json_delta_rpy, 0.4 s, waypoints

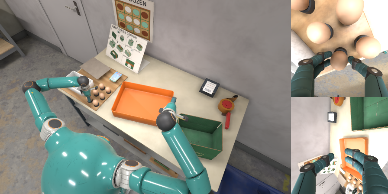R 426 -293 408, 72 8 -69, -69 -8 -72, 26, tips 0 -22 146, 12 21 147, -12 21 147. L 433 360 49, 1 16 -99, -67 -73 -12, 39, tips 0 29 146, 12 -26 147, -12 -27 146. Base. Camera -12 -364 1117, 50 25 -83, 44 -90 -1

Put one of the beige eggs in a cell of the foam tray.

{"right": {"position": {"x": -0.1, "y": -0.1, "z": 0.0}, "thumb": {"thumb_x": 0.0, "thumb_y": 0.0, "thumb_z": 0.1}, "index": {"index_x": 0.0, "index_y": 0.6, "index_z": 0.5}, "middle": {"middle_x": 0.0, "middle_y": -0.1, "middle_z": 0.0}}, "left": {"position": {"x": 1.9, "y": 6.5, "z": 56.4}, "rotation": {"roll": 0.0, "pitch": 0.0, "yaw": 0.5}, "grip": 0.17, "thumb": {"thumb_x": 0.0, "thumb_y": -12.5, "thumb_z": -3.2}, "index": {"index_x": 0.0, "index_y": 5.9, "index_z": -1.1}, "middle": {"middle_x": 0.0, "middle_y": 6.9, "middle_z": -1.2}}, "base": {"forward": 0.0, "left": -0.1, "turn_left": 0.0}}
